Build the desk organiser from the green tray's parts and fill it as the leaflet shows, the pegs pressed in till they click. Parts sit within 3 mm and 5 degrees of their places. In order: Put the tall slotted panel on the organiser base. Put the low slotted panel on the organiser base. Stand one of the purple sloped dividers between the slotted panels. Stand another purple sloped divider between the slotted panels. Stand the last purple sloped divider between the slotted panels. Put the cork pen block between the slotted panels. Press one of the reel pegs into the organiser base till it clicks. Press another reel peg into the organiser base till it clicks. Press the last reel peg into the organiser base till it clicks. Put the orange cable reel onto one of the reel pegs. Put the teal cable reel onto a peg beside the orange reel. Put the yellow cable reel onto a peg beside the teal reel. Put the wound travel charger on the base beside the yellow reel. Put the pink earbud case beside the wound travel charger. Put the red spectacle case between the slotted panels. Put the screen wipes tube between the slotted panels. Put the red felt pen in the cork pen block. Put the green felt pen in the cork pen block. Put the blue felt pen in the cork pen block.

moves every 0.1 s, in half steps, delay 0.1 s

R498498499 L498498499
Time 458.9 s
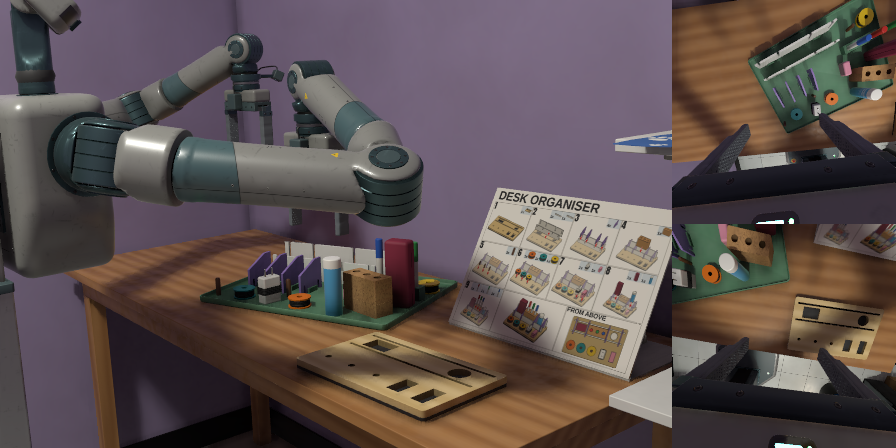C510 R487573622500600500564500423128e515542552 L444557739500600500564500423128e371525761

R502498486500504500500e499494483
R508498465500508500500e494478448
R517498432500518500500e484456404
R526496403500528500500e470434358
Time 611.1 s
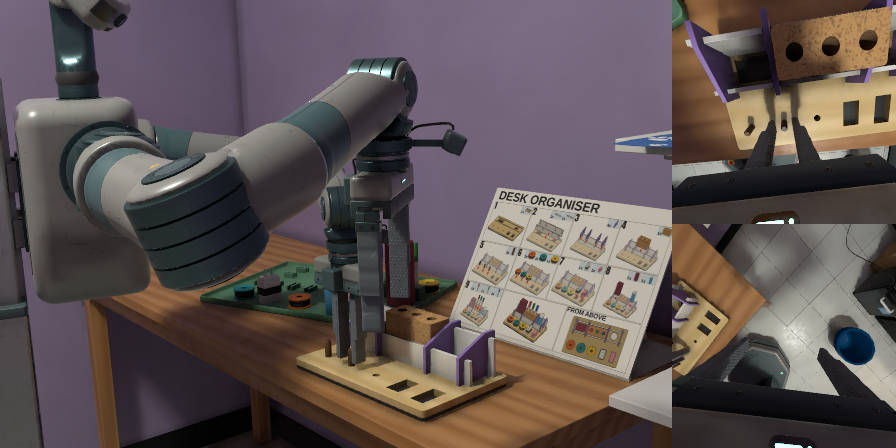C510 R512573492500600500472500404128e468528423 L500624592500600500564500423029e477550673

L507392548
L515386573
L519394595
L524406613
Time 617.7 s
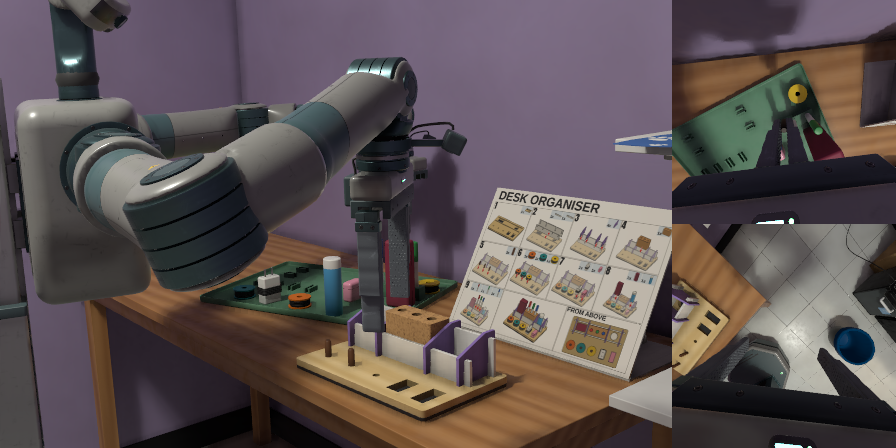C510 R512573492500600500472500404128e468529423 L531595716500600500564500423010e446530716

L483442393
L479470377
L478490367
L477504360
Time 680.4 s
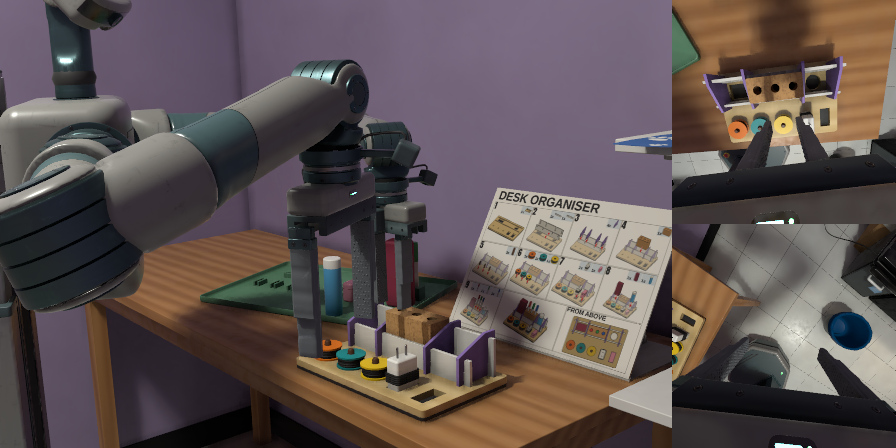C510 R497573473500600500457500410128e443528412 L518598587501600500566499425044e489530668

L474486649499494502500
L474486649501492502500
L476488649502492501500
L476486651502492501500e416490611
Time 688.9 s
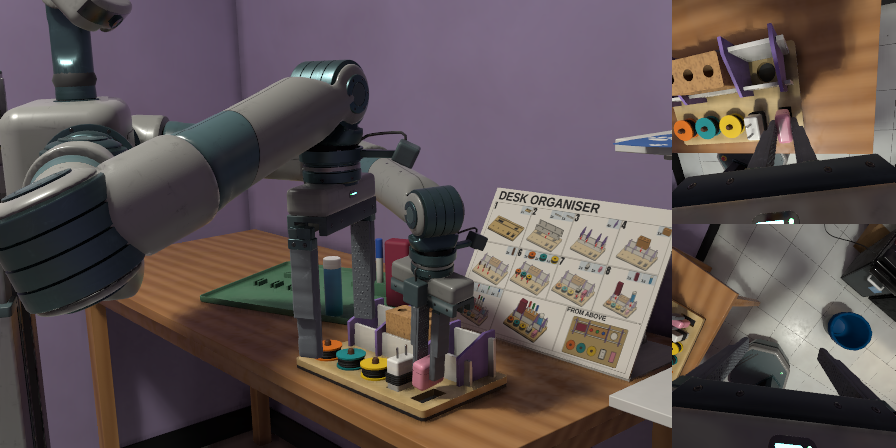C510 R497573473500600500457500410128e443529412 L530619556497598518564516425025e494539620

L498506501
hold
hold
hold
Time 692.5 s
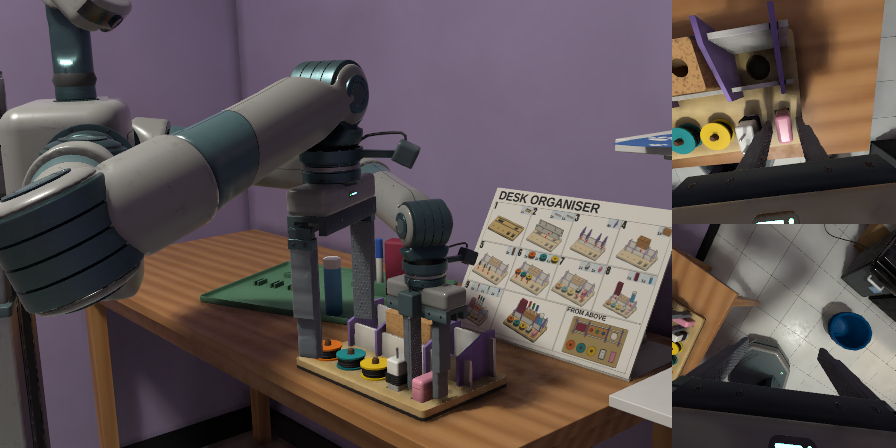C510 R497573473500600500457500410128e443529412 L529626556500600500564500423044e494547633

L497426510500502500500
L496398520500504500500
L497384541500508500500
L496380565500512500500
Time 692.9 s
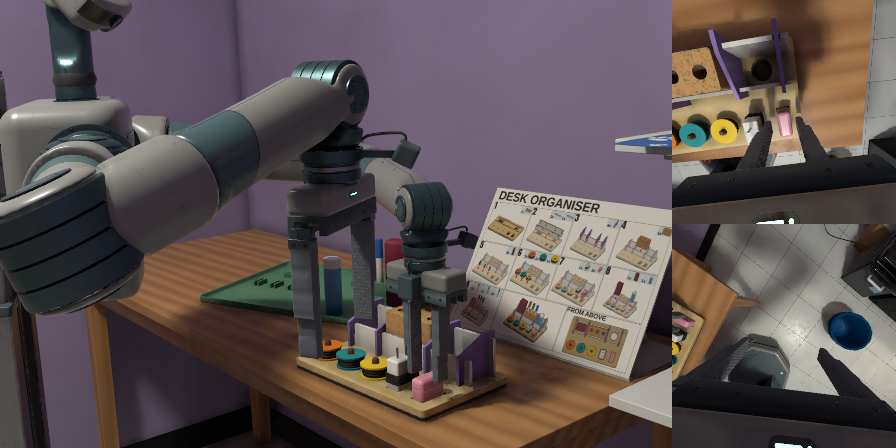C510 R497573473500600500457500410128e443529412 L530618557500600500564500423044e495541634

L495392590500518500500
L492410614500524500500e485444604
Re500498500 L494434631500530500500
L493452641499534502500
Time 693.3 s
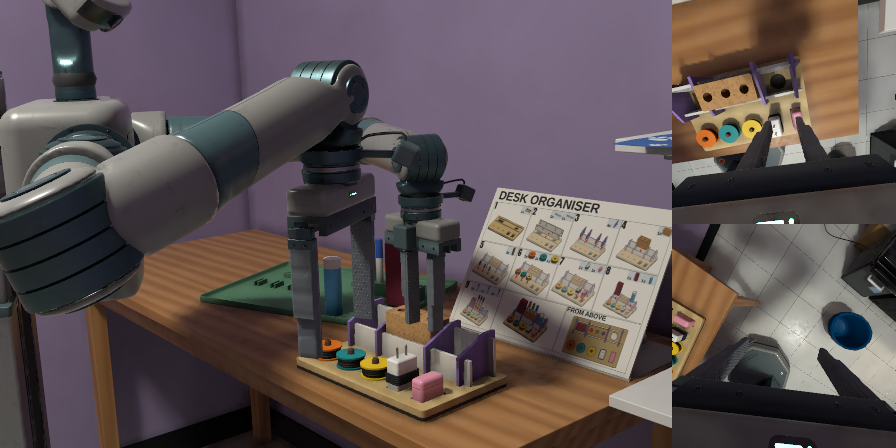C510 R497573473500600500457500410128e443529412 L529601568501600500557500418044e494531646

L494462646501538502500
L491470647501540502500
L491472647502542501500
L493474650502544501500
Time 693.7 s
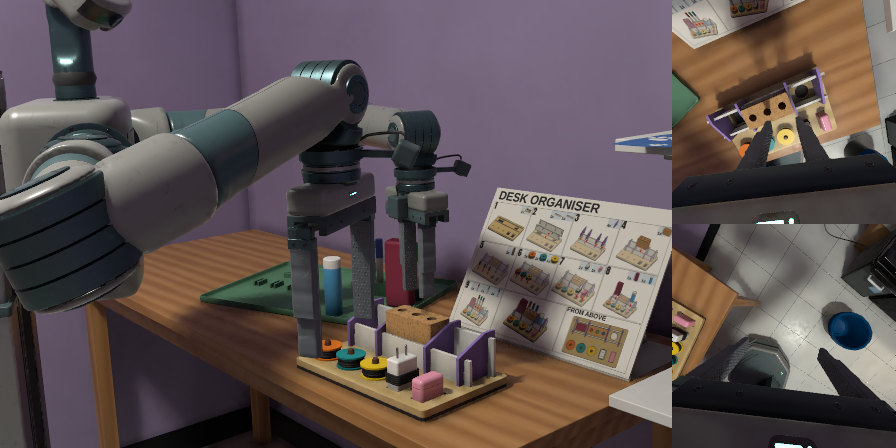C510 R497573473500600500457500410128e443529412 L529595590500600500541500409044e490527666

L493474650500544500500
L493474650500544500500
L493472650500544500500
L493472650502546501500e435490596
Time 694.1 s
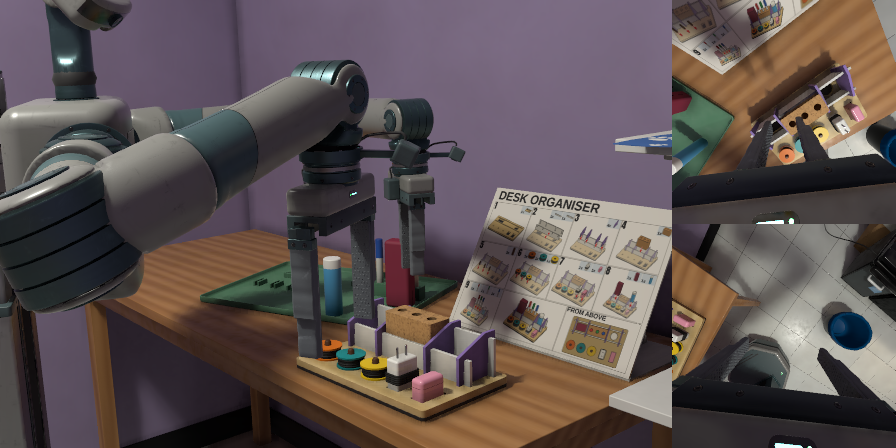C510 R497573473500600500457500410128e443529412 L529591612500600500519500402044e482526684

L493474650502546501500e435490588
L493476650502546501500e430488586
L492478652502544501500
L492478652500542500500
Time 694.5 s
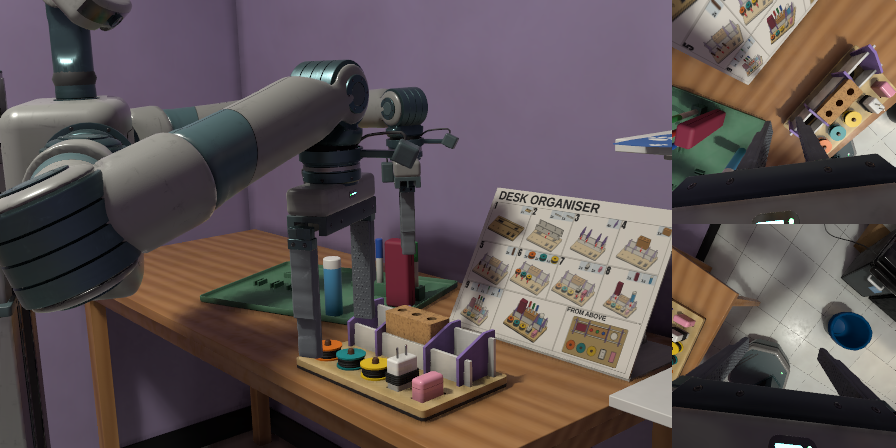C510 R497573473500600500457500410128e443529412 L529587635500600500494500400044e472524699

L492480652500542500500
L493482650500542500500
L494488646502538499500e439496553
L493492640502534499500
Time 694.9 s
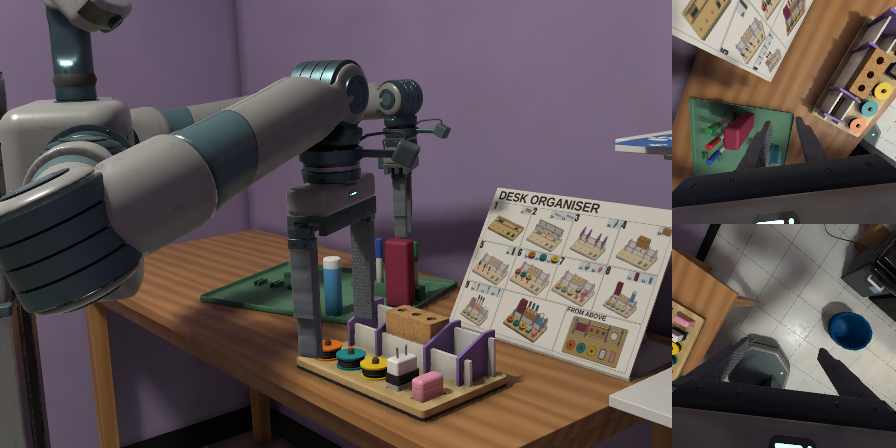C510 R497573473500600500457500410128e443529412 L528584657500600499472499404044e461524710

L493496627502530499500
L493502612502526501500
L495508592500520500500
L496514574500516500500
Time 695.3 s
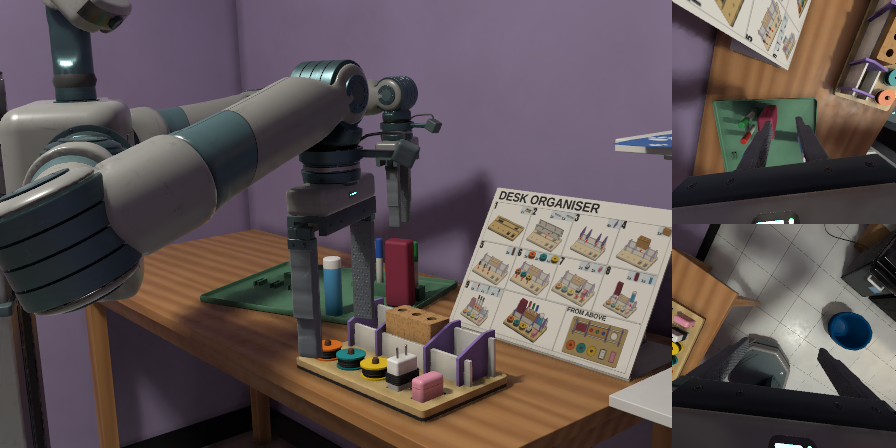C510 R497573473500600500457500410128e443529412 L528583677500600500456500410044e453524717

L497520553
L496526536502508499500
L496528522
L497526512
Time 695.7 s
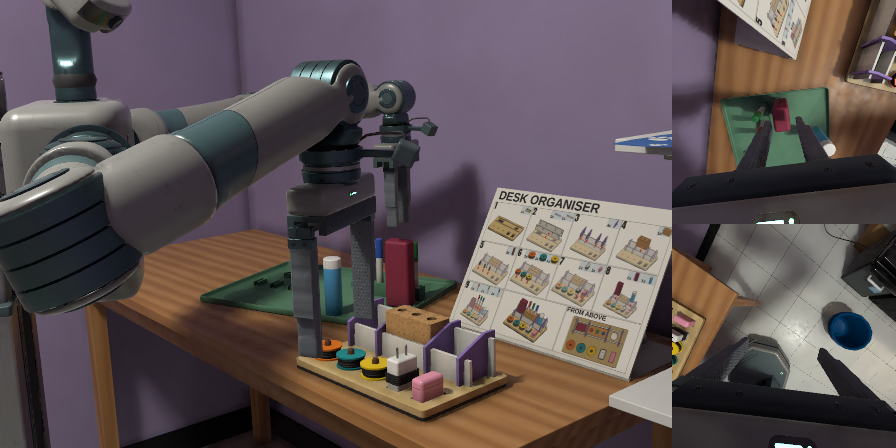C510 R497573473500600500457500410128e443529412 L528586687500600499450500413044e449526720

L498520506500500500500
L499512502
hold
L498502499
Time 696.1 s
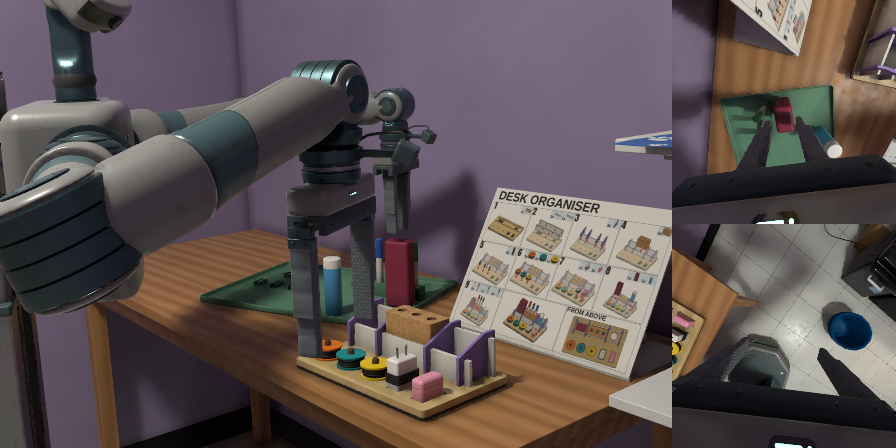C510 R497573473500600500457500410128e443529412 L528590688500600500449500414044e449528720

hold
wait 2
L498498501500500500512
hold
hold
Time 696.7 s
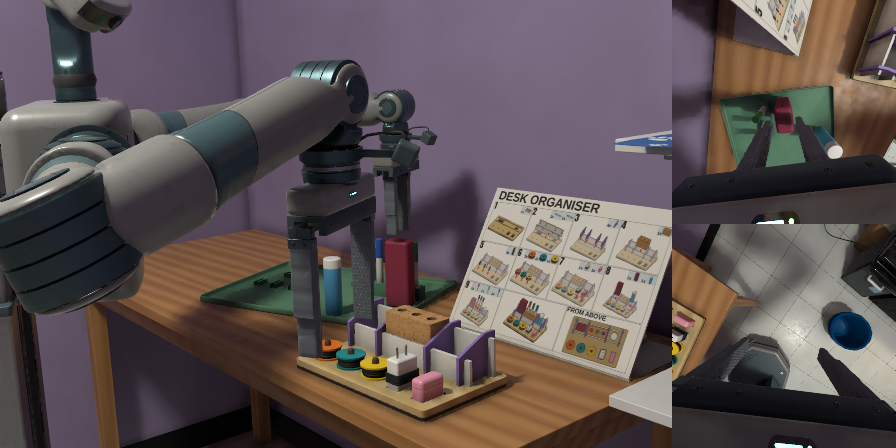C510 R497573473500600500457500410128e443529412 L528590688500600500449500414044e449528720

hold
L498502499
L496516499500502500500
L496532499
L496554501
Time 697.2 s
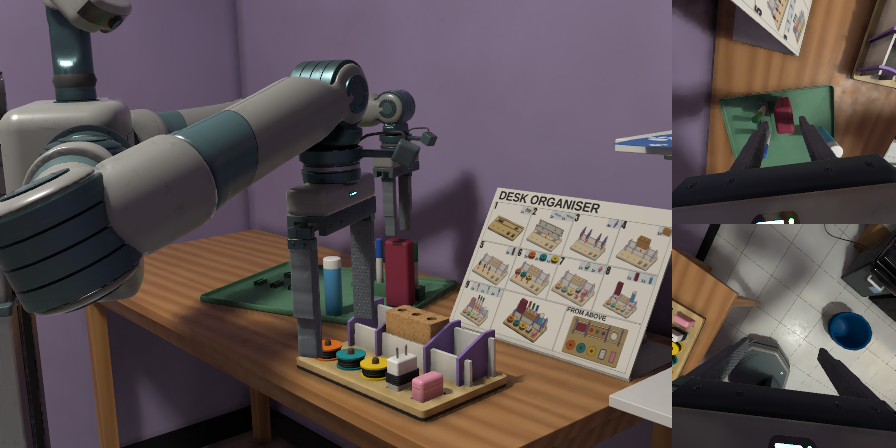C510 R497573473500600500457500410128e443529412 L528591688500600500449500414056e449529720

L496566501e500528500
L498566501e502526499
L498552499
L498532499
